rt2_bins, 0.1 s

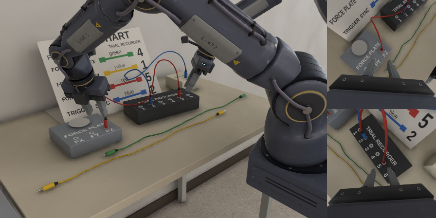R 559 -6 97, 27 33 -90, 77 -64 0, 34. L 537 377 122, 26 -37 -89, -83 -56 0, 34. Base. Camera -212 768 488, 70 -59 -40, -65 -76 -1

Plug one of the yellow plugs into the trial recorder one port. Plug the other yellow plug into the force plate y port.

0 124 127 129 119 135 132 175 124 133 133 139 135 122 175 128 128 128
